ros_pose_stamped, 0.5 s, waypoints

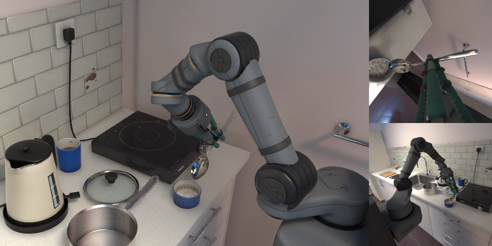R 443 -153 198, -27 -65 -71, 20 -76 62, 18. Base. Camera 62 837 842, 39 -78 -49, -87 -49 8
pose: {position: {x: 0.4432, y: -0.1530, z: 0.1982}, orientation: {x: 0.923, y: 0.046, z: -0.162, w: 0.346}}
gripper: {position: 0.0178}
base: {forward: 0.0000, left: 0.0000, turn_left: 0.000}

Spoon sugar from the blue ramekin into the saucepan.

pose: {position: {x: 0.4480, y: -0.1248, z: 0.1940}, orientation: {x: 0.900, y: 0.024, z: -0.189, w: 0.393}}
gripper: {position: 0.0000}
base: {forward: -0.0001, left: 0.0000, turn_left: 0.000}
